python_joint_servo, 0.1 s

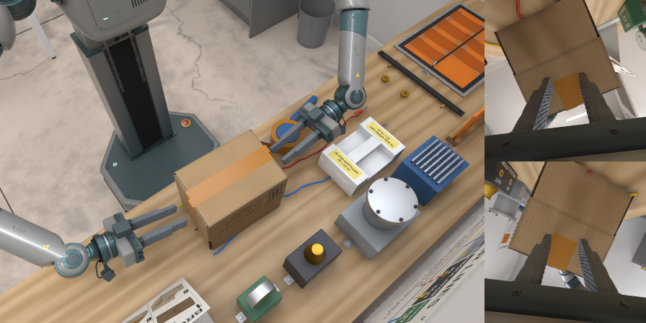R joints 57 55 -85 84 -18 50 55, 600 -188 140, 9 96 -27, -96 1 -27, 44. L joints 80 44 -123 78 12 53 34, 617 142 139, -1 -96 -27, 96 -9 27, 44. Torso joints 790. Base. Camera 981 -294 1053, -39 32 -87, 61 79 2
right.servo_j([0.988, 0.956, -1.481, 1.466, -0.319, 0.875, 0.957])
right.gripper.move(0.044)
left.servo_j([1.392, 0.766, -2.142, 1.363, 0.208, 0.925, 0.600])
left.gripper.move(0.044)
torso.move(0.790)
base.move(0.000, 0.000, 0.000)

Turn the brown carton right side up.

right.servo_j([1.079, 0.932, -1.614, 1.443, -0.307, 0.873, 1.219])
left.servo_j([1.420, 0.723, -2.200, 1.335, 0.192, 0.928, 0.887])
